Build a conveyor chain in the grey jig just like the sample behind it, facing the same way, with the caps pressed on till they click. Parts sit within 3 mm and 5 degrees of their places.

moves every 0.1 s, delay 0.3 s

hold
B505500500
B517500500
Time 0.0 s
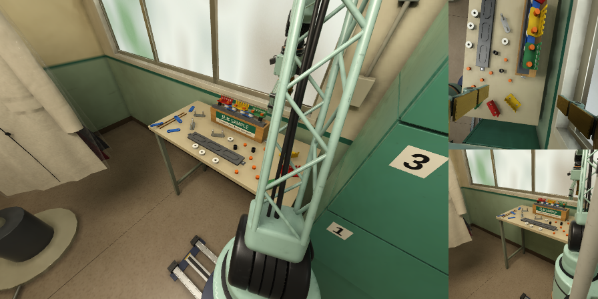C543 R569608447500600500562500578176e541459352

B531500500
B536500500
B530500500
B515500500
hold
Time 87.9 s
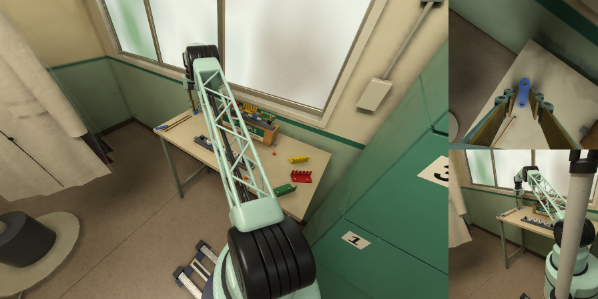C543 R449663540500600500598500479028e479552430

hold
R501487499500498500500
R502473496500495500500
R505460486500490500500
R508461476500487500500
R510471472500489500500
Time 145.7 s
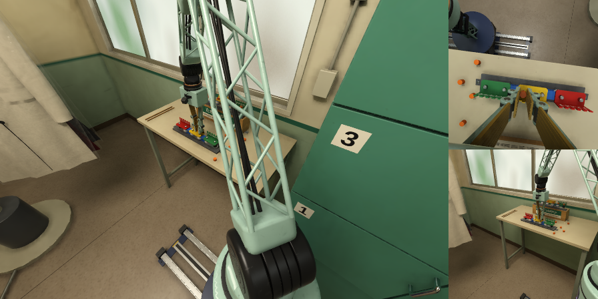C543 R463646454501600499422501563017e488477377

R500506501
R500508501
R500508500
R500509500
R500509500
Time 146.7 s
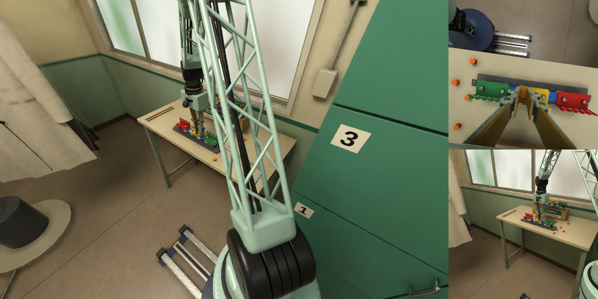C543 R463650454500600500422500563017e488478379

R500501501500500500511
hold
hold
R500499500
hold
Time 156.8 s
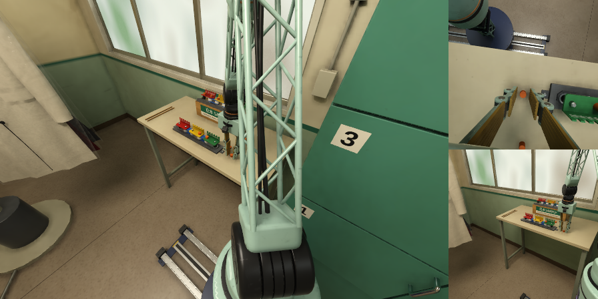C543 R510662419500600500422500563036e513469371

hold
hold
hold
R499488500
R498474500
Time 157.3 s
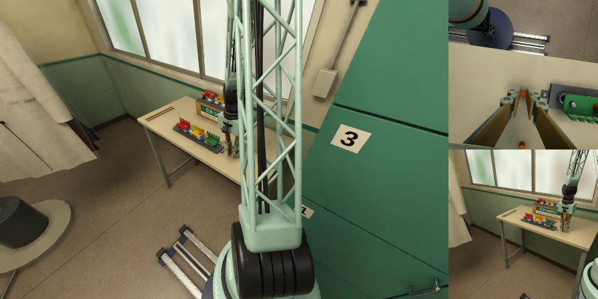C543 R510662419500600500422500563017e513469372

R492460500
R482458503
R467469508
R457486515
R457498527
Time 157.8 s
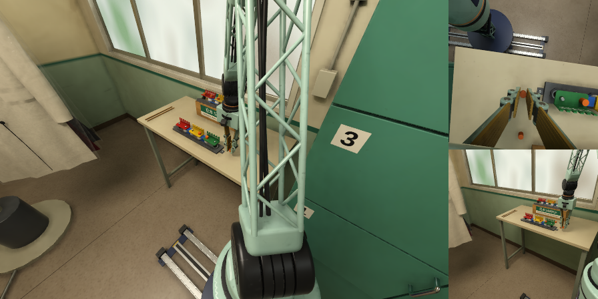C543 R507650419500600501422499563017e513464363

R465501535
R477505533
R486508524
R494506512
hold
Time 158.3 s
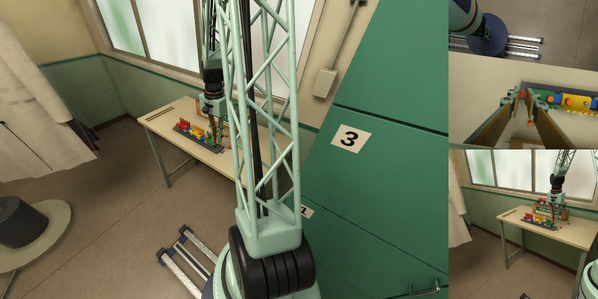C543 R489644431502600499422502563017e503464361

R500500501
hold
hold
hold
R500503500
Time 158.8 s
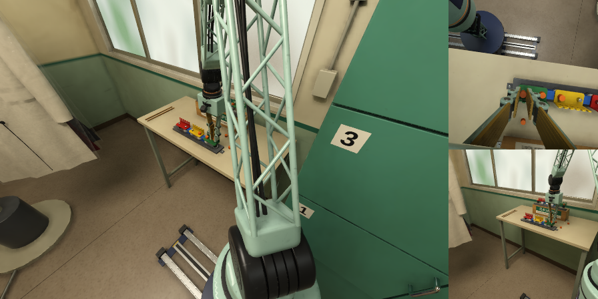C543 R486646435500600500422500563017e501467366

R500506500
R500508500
R500508500
R500509500
R500510500
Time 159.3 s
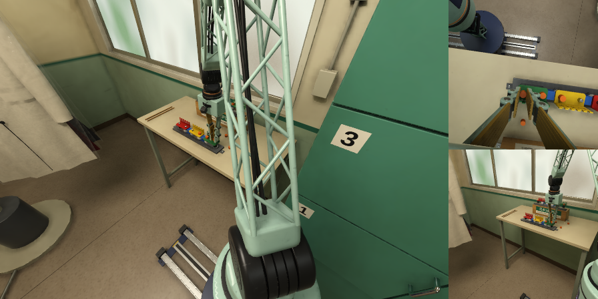C543 R486648436500600500422500563017e501468367

R500509500
hold
hold
R500502500500500500514
R500501500500500500511
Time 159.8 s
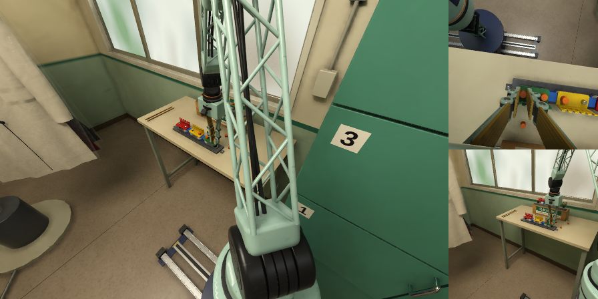C543 R486651436500600500422500563018e501469370

R500500500
hold
hold
hold
hold
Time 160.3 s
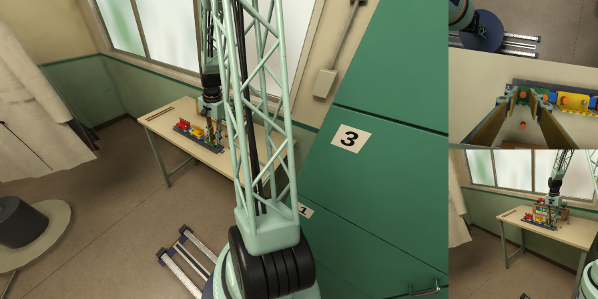C543 R486651435500600500422500563029e501469370

hold
R501488496500502500500
R503478489500504500507
R507479471500508500500
R514490460500511500500
R528497478499513500500
R539500507499513500500
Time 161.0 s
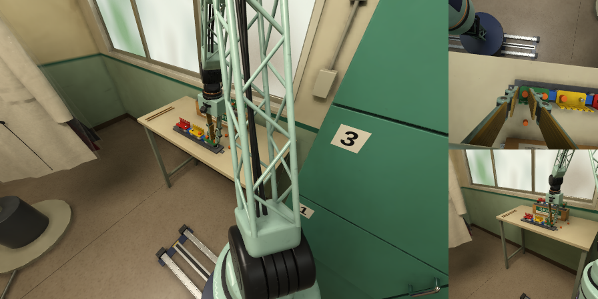C543 R487645433500600501425500566029e502466365

R541510530498512500500
R534517533498512500500
R522523526499510499500
R511524514500507498500
R503515504
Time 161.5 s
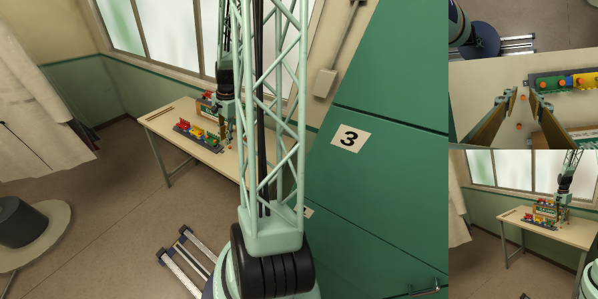C543 R503645431499600500441499581036e510463362

R501506502502501499500
hold
hold
R499511500
R500520499
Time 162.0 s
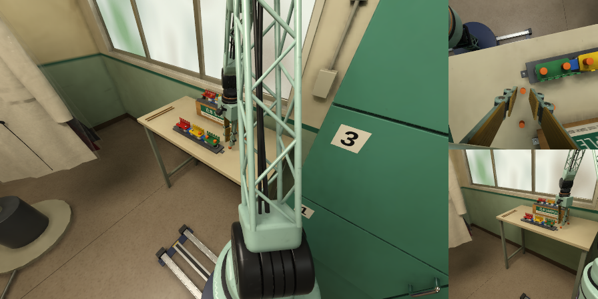C543 R507653436499600500448500586036e513470372

R500524500
R500517500
R500510500
hold
hold
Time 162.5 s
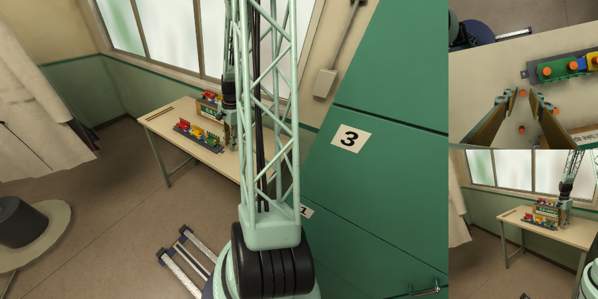C543 R507661436500600500448500586036e512473377

R500500500500500500472
hold
hold
hold
hold
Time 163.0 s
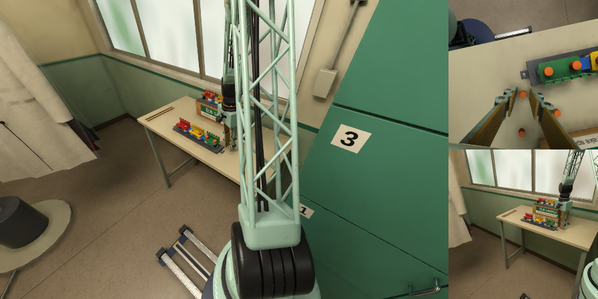C543 R507662436500600500448500586032e512474378

hold
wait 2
R499488499500499500500
R498474498500498500500
R491462493500496500500
R483461487499495500500
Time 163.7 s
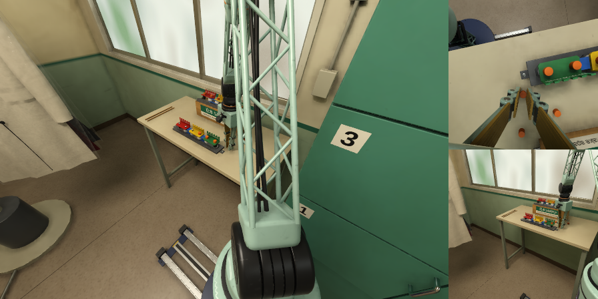C543 R507662436500600500448500586018e512474378

R471470479499494499500
R462482475499494500500
R453494483499494500500
R450499496498494501500
R451501514498493502500
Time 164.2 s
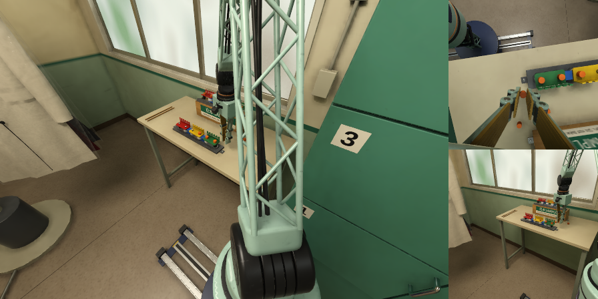C543 R500646431500600501442499582018e509464363

R455502527498493502500
R459501536499494502500
R462501541500494502500
R465501543501494502500
R466502543502494502500
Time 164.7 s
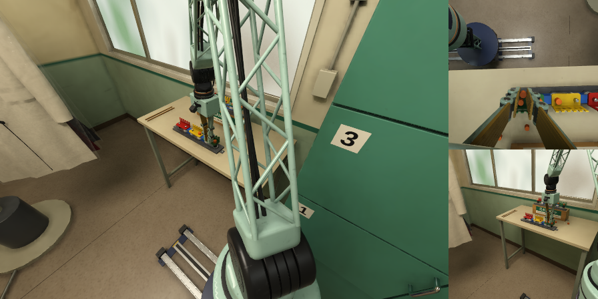C543 R477644432502600500433501574018e496466363

R467503542502494502500
R469504540502494502500
R476506532502495501500
R483507522502497501500
R491505511
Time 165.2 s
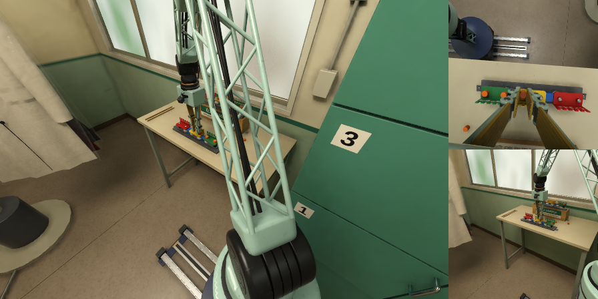C543 R459644454501600498425502567018e486477376

R497502504
hold
hold
R500503500
R500506500
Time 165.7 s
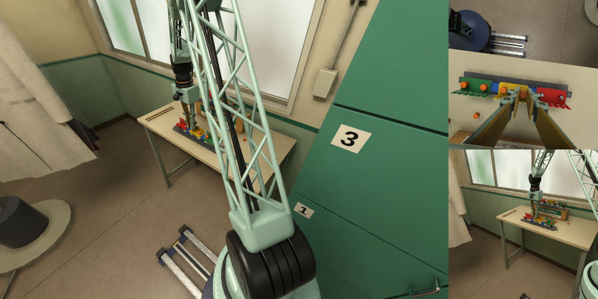C543 R451646464501600499422501563018e482483382

R500508501
R500508500
R500509500
R500509500
R500506500
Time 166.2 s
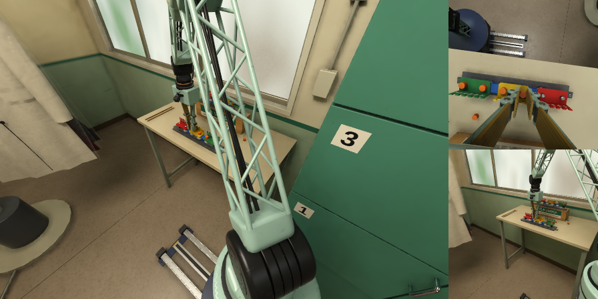C543 R451648464500600500422500563018e482483383

hold
hold
R500502500500499500515
R500501500500499500511
R500500500500500500500
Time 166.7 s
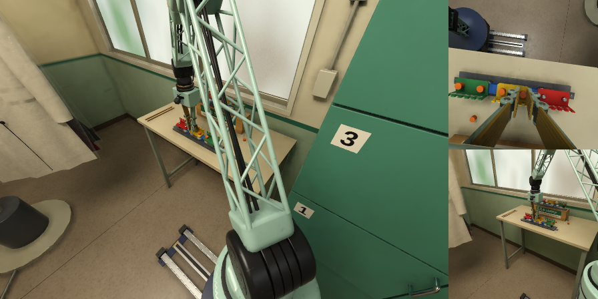C543 R451651464500600500422500563018e481484384

hold
hold
hold
hold
hold
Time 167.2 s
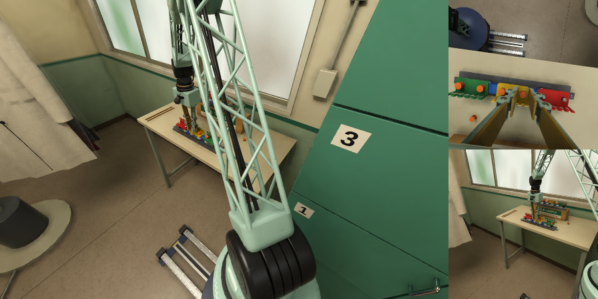C543 R451651464500600500422500563029e481484384

R500489499
R502477498500500500507
R509470490
R518475483
R534485483
R546494489
R553500495
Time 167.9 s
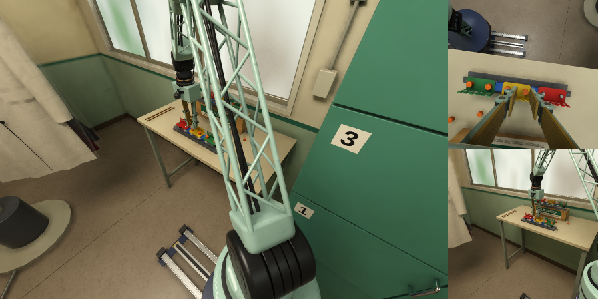C543 R454642461500600500422500563036e483480379

R554501495
R555500497
R555500498
R554500497
R554500498
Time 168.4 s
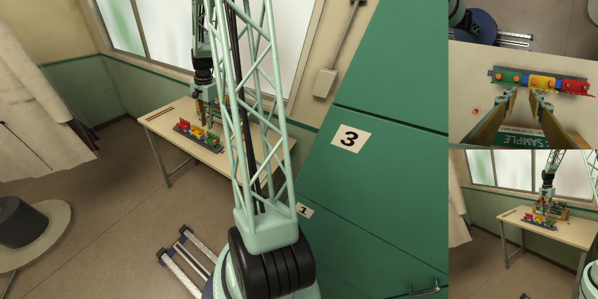C543 R478639456499600501422499563036e497472373

R554501498
R554502499
R553505499
R552510499
R547520498
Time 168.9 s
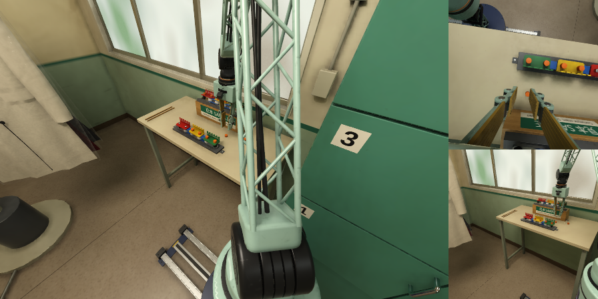C543 R506640454498600500422499563036e512470372

R538527498
R523528499
R511524500
R503513501
R501505500
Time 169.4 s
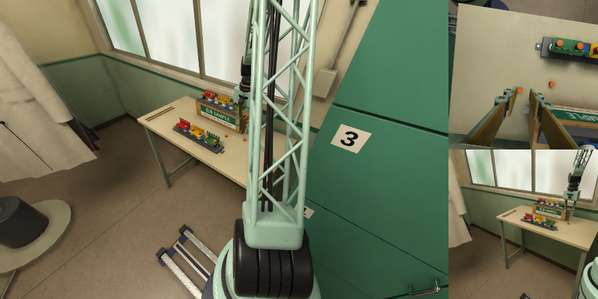C543 R529648453498600500422499563036e525473376

R500500500
hold
hold
hold
R500510500
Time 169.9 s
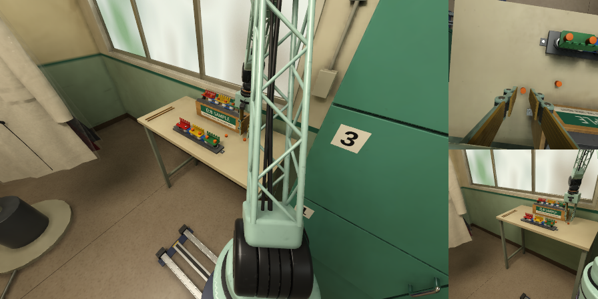C543 R531653453500600500422500563036e526476380

R499520499
R499524499
R500518499
R500510500
hold
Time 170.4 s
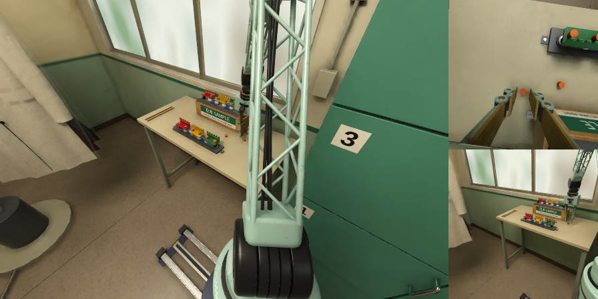C543 R531659453500600500422500563036e526478383

hold
R500500500500500500472
R500500500
hold
hold
hold
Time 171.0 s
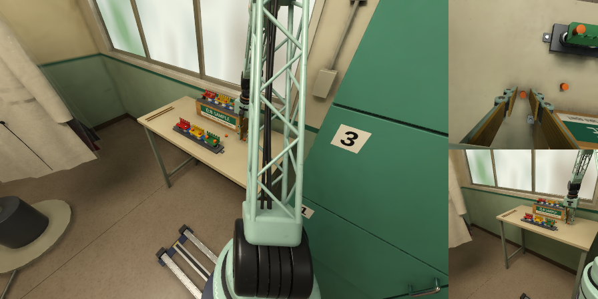C543 R531662453500600500422500563036e526480386

hold
hold
hold
R500487500
R498472500
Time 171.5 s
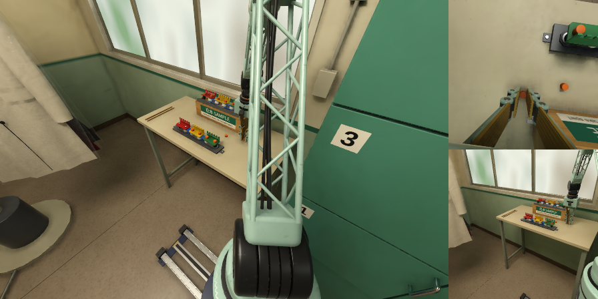C543 R531662453500600500422500563017e526480386

R491457500
R485455500
R481463500
R482477500
R488491500
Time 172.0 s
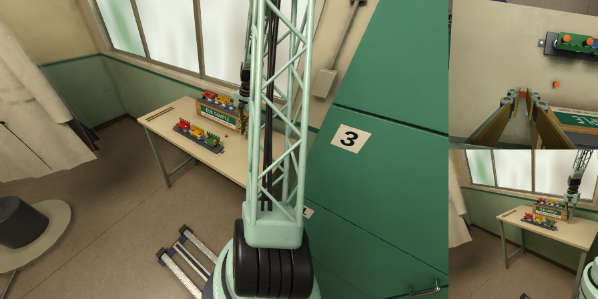C543 R528650453500600501422499563017e525475379

hold
hold
hold
R488495500
R474491500
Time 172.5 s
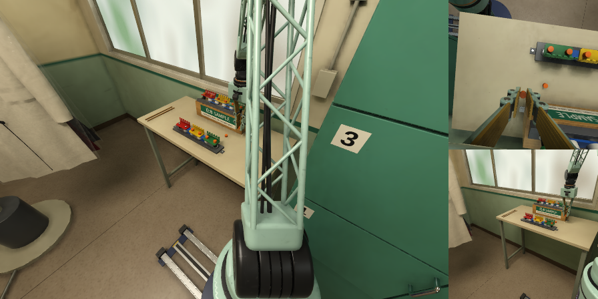C543 R522641453501600500422501563017e521470372

R458491500
R449497501
R443500501
R443500501
R443500501
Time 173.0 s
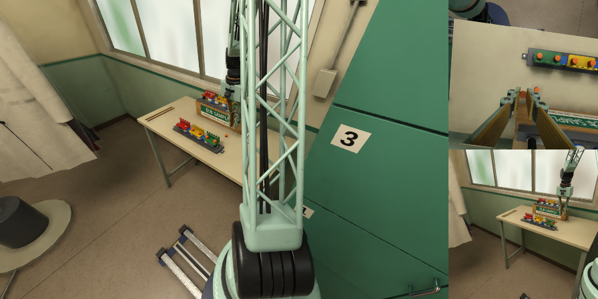C543 R510638453501600500422501563017e516469371

R443500502
R443500504
R443500506
R443501508
R445501511
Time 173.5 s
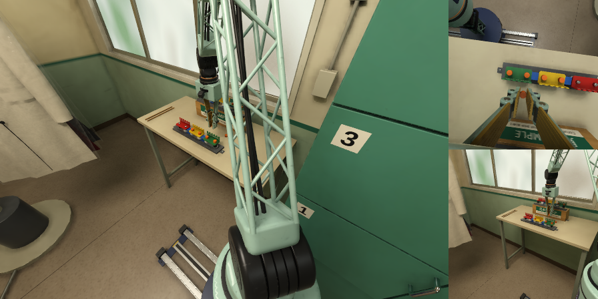C543 R481638454502600500422502563017e500471372

R446500517
R449501524
R457507531
R467514534
R479520527
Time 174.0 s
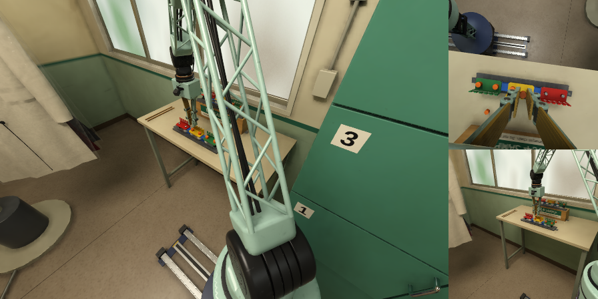C543 R452638461502600499422502563017e485477376

R490521514
R497514505
hold
hold
R501500500
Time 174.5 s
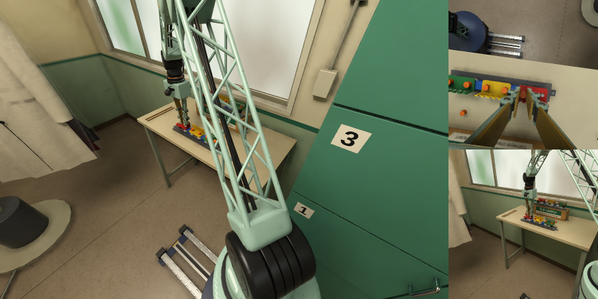C543 R439646473501600498422502563017e475489387

R501501500
hold
R501501500
R500504500
R500507499
R500509499
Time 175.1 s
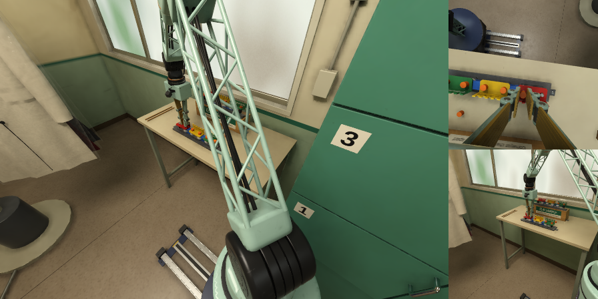C543 R439646473500600500422500563017e475489387

R500509500
R500509501
R500508500
hold
hold
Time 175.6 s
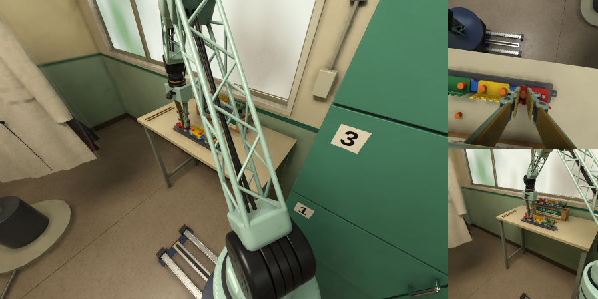C543 R439649473500600500422500563017e475491388

R500502500500500500514
R500501500500500500511
hold
hold
hold
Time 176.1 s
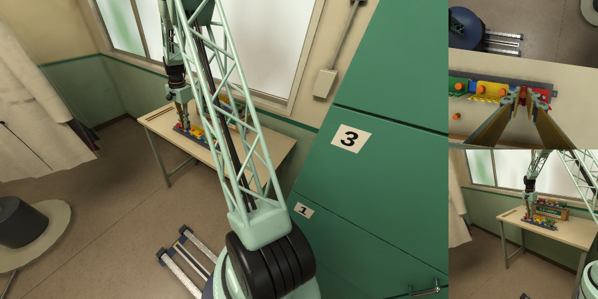C543 R439651473500600500422500563017e475491388

R500499500
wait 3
R501487499
R504475497500500500507
R516469489
R529476481
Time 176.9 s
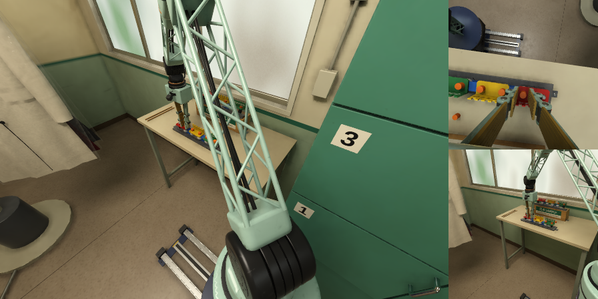C543 R439651473500600500422500563029e475491388

R543487480
R550495485
R555501491
R557500495
R558500498
